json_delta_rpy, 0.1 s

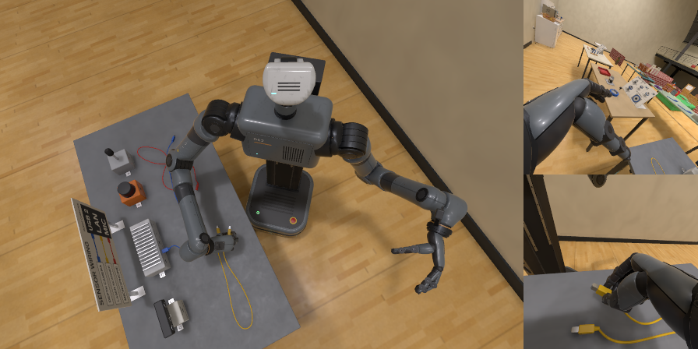R 399 -156 62, -40 -6 -92, -12 99 -1, 6, tips 17 34 124, 24 58 125, 6 55 125, -13 41 57. L 416 450 401, 56 -70 -44, -78 -62 -2, 96, tips 17 13 122, 29 -106 123, 6 -107 125, -18 -107 121. Base. Camera 542 71 1287, -34 -12 -93, -23 97 -4

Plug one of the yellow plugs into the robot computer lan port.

{"right": {"position": {"x": 7.8, "y": 7.3, "z": 2.0}, "rotation": {"roll": -3.2, "pitch": 3.3, "yaw": -7.6}, "grip": 0.00, "thumb": {"thumb_x": 1.0, "thumb_y": 2.0, "thumb_z": -1.0}, "index": {"index_x": 0.0, "index_y": -1.0, "index_z": 0.0}, "middle": {"middle_x": 0.0, "middle_y": -1.0, "middle_z": -1.0}, "ring": {"ring_x": 0.0, "ring_y": 1.4, "ring_z": -0.8}}}
